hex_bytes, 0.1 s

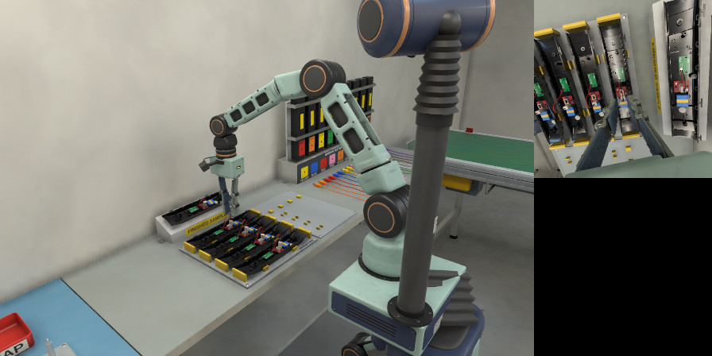R -140 562 1151, 0 100 -1, -80 1 60, 22. Base. Camera 1448, -1 37 93, 100 3 0

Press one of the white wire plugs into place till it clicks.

800800800800800800D72800800800
